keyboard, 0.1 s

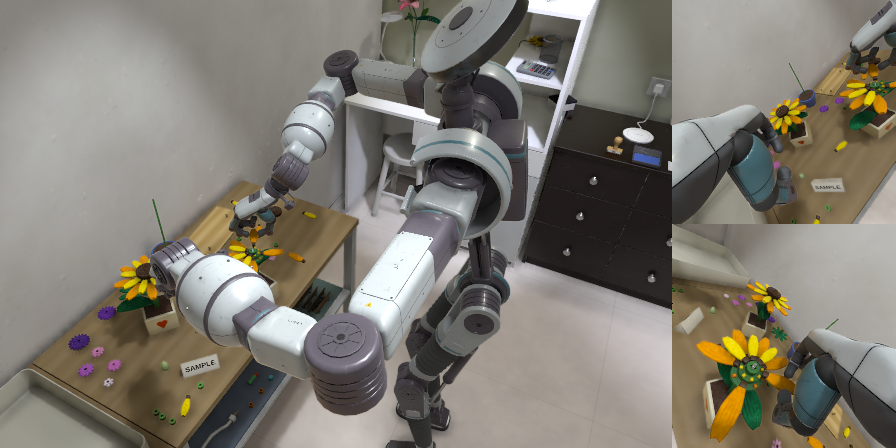R -249 1063 1213, -3 100 5, -100 -3 -5, 10, tips 24 36 133, 26 79 135, 9 54 88. L -378 968 867, 0 100 0, 68 0 -74, 14, tips 24 -34 133, 26 -82 135, 9 -54 93. Base. Camera 1271, 0 64 77, 100 0 0

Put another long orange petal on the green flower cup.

R> a1 f2 w1 x1
